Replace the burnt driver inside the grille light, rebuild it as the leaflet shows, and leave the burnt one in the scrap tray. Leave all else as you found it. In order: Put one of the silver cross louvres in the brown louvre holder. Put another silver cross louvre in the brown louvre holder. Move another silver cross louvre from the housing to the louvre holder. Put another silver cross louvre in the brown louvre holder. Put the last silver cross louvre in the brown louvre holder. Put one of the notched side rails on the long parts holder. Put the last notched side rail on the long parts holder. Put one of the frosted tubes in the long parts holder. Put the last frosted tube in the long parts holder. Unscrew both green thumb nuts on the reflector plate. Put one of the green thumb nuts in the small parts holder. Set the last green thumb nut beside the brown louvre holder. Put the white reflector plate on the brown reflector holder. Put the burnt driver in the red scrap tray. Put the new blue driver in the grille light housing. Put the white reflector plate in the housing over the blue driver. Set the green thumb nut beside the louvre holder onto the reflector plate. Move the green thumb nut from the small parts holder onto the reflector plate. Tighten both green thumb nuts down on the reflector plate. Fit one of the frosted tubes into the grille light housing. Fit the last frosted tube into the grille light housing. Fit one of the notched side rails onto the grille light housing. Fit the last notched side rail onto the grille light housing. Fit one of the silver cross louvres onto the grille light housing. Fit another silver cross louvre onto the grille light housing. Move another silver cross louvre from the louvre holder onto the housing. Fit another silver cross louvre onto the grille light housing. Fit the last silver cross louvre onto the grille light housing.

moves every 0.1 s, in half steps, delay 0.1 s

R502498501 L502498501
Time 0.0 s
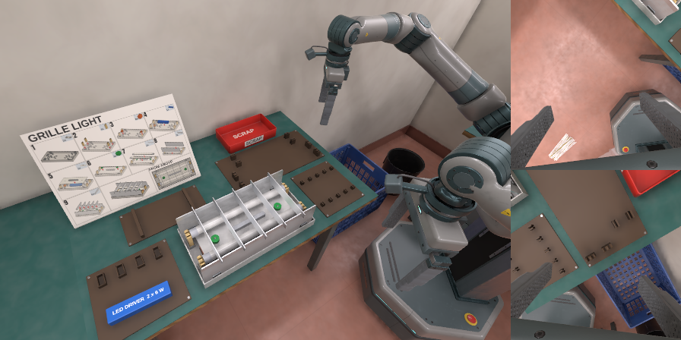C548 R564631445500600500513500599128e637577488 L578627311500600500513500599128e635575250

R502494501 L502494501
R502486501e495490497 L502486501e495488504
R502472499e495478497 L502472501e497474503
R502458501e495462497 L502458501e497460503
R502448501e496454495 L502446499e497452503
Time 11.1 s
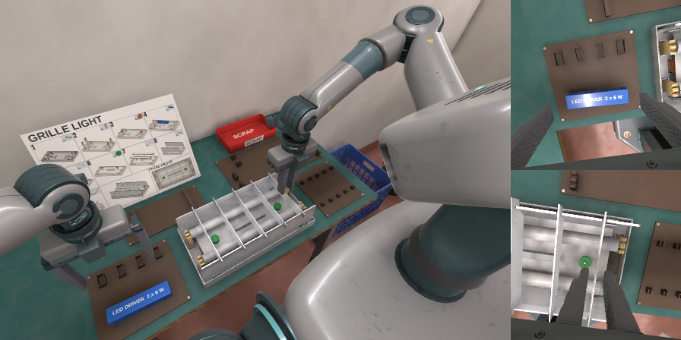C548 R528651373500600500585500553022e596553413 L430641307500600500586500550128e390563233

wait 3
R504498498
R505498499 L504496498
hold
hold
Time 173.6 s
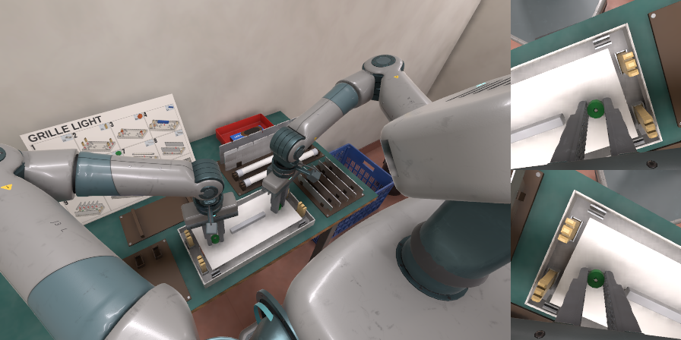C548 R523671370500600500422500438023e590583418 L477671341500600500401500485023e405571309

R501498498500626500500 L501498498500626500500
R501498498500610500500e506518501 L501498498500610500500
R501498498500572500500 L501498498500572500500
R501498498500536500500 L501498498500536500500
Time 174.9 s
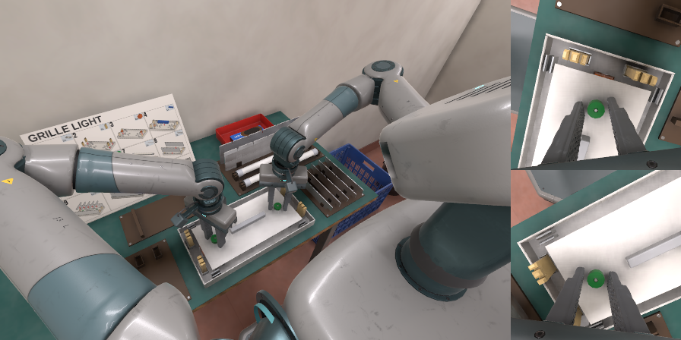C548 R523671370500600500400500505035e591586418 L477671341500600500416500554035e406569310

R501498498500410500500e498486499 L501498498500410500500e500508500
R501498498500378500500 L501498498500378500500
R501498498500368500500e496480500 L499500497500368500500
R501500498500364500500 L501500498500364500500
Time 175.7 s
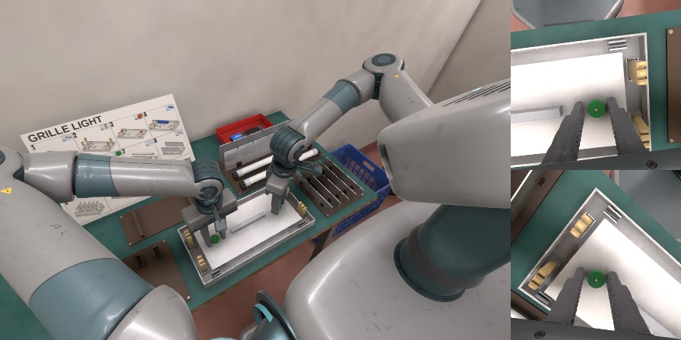C548 R524671370501600500475500403035e589580417 L477671341501600500430500429035e404574308

R500498500500364500500e494480499 L501500498500364500500
R501498498500364500500 L501498498500364500500
R501498498500364500500e494482499 L501498498500364500500
R501498498500364500500 L501498498500364500500
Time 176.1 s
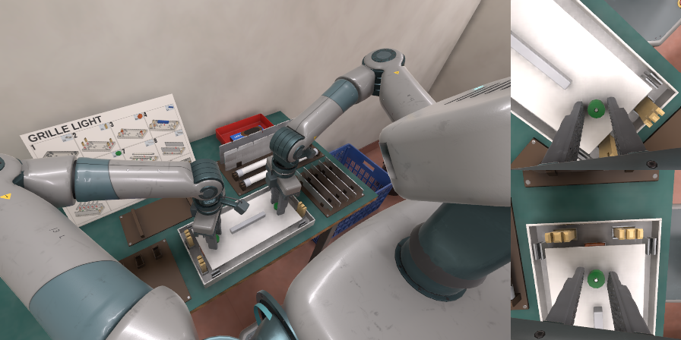C548 R523671370500600500554500416035e588577417 L477671341501600501505500400035e403577308

R501498498500364500500e497482498 L501498498500364500500e497516501
R501498498500364500500 L501498498500364500500
R501498498500364500500e495484497 L501500498500364500500
R501498498500364500500 L501500498500364500500
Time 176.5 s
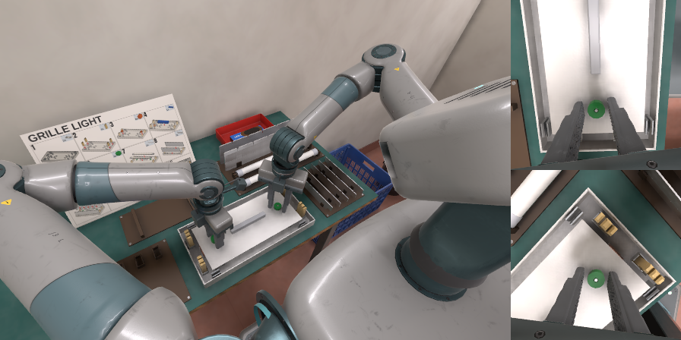C548 R523671370500600500599500483035e587574417 L477671341500600501577500436035e402580307

R501498498500364500500e497482498 L501498498500364500500e496518500
R501498498500364500500 L501498498500364500500
R501498498500364500500e492482498 L501498498500364500500
R501500498500364500500 L501500498500364500500
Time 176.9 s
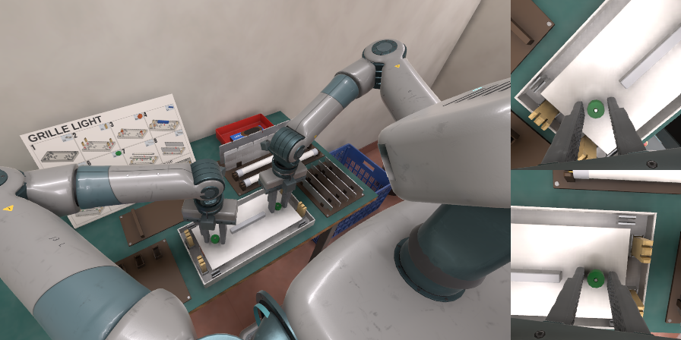C548 R523671370500600500579500562035e587571416 L477671341499600500599500514035e402584307

R501498498500368500500e495484497 L501498498500368500500e498518496
R501500498500394500500 L501500498500394500500
R501498498500426500500 L503498499500424500500
R501498498500460500500 L501498498500460500500
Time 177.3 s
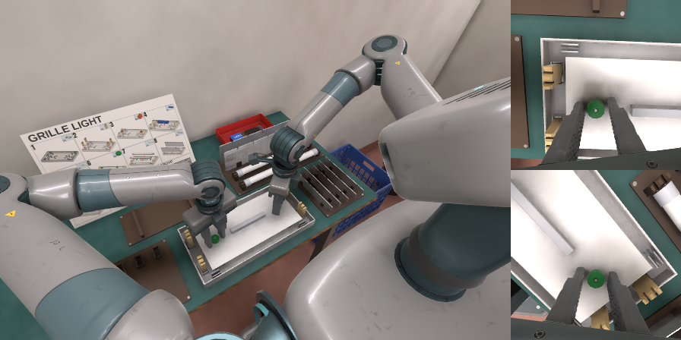C548 R523671370500600500517500599035e586569416 L477671341499600500564500577035e402586306

L501498498500482500500
hold
R500498500502500501478 L501498498500500500478
hold
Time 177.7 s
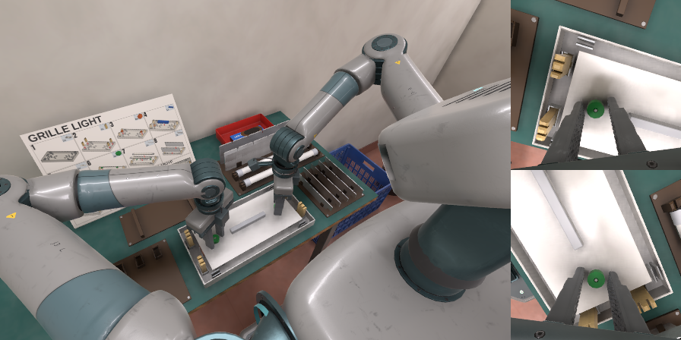C548 R523671370500600500505500600032e586569416 L477671341499600500554501584030e402587306

R501498498500500500500
hold
R501498498500508500500 L501498498500508500500
R501498498500546500500e502502501 L503498499501546498500
R501498498500590500500 L503498499501590498500
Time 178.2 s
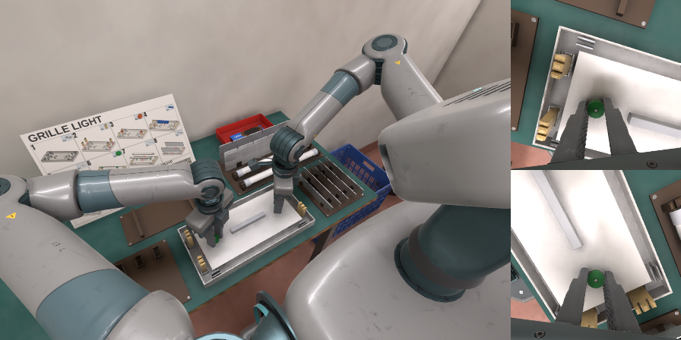C548 R523671370500600500508500600023e586569416 L477671341499600500557501582023e402586306

R501498498500620500500e505510503 L503498499501622498500e501480503
R501498498500632500500 L503498499501632498500
R501498498500636500500 L503498499501636498500
R501498498500636500500e503518502 L503498499501636498500e502482501
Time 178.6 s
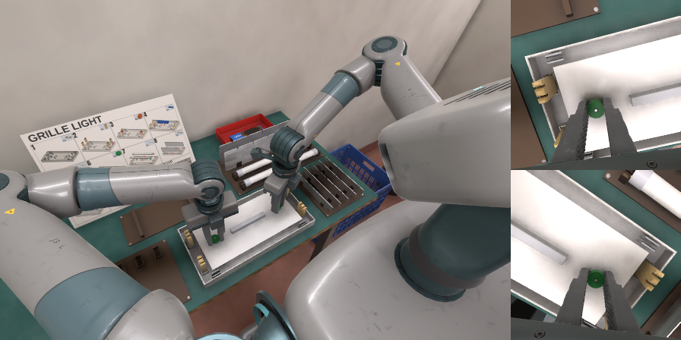C548 R523671370500600500571500570023e587572417 L477671341499600500597501525023e402583307

R501498498500636500500 L501498498501636498500
R501498498500636500500 L501498498500636500500
R501498498500636500500e503516502 L501498498500636500500
R501498498500636500500 L501498498500636500500
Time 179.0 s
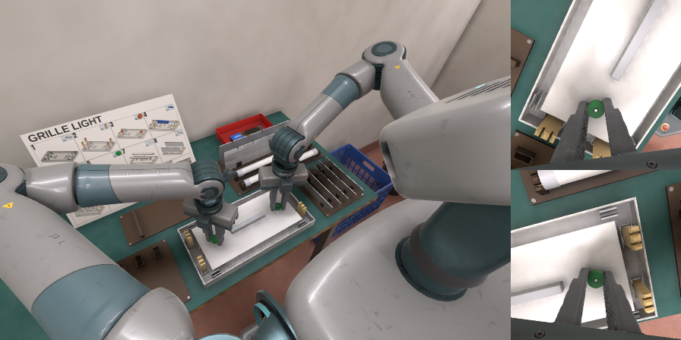C548 R523671370500600500600500495023e588575417 L477671341500600500584500446023e403580307

R501498498500636500500 L501498498500636500500
R501498498500638500500e506518501 L501498498500636500500e503482502
R501498498500638500500 L501498498500636500500
R501498498500636500500 L501498498500636500500e508476507
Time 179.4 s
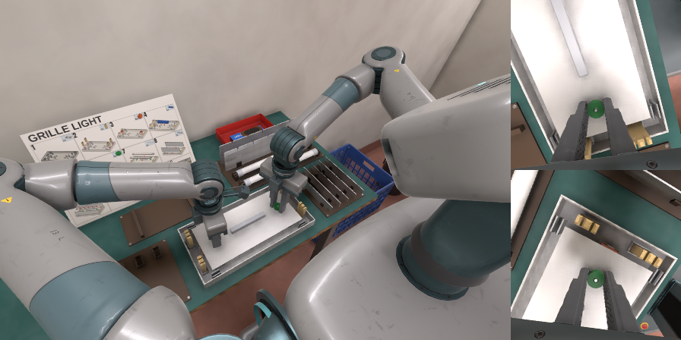C548 R523671370500600500563500423023e589578417 L477671341500600500517500401023e403577308

R501498498500636500500 L501498498500636500500
R501498498500636500500e508518502 L501498498500636500500
R501498498500636500500 L501498498500636500500
R501498498500636500500e507514500 L501498498500638500500e509482508
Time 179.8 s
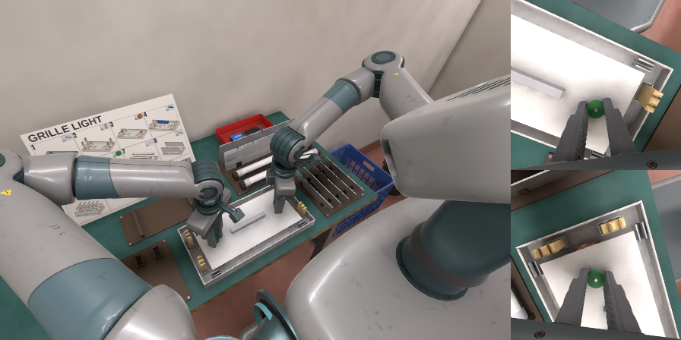C548 R523671370500600500486500401023e590581418 L477671341500600500439500421023e404573308

R501498498500636500500 L501498498500638500500
R501498498500636500500 L500498500500636500500
R501498498500636500500e506518501 L500498500500636500500e502492501
R501498498500634500500 L500498500500634500500e511484509
